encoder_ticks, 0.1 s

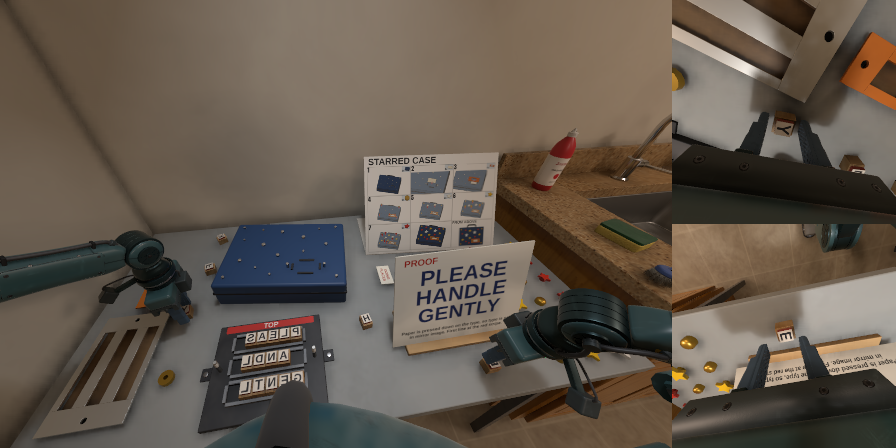R joints 77 101 -111 139 -124 59 45, 263 -367 56, 20 0 -98, -3 100 -1, 42. L joints 86 50 -112 87 89 -64 -39, 488 302 23, 0 -1 -100, 97 22 0, 42. Torso joints 408. Base. Camera 114 -14 548, 77 -12 -62, -16 -99 0
2924,3196,791,3626,641,2717,2558,42,3024,2617,772,3039,3058,1317,1602,42,408,0,0,2048

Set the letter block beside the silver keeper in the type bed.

2924,3196,791,3625,641,2717,2559,42,3024,2617,772,3039,3057,1318,1602,2,408,0,0,2048
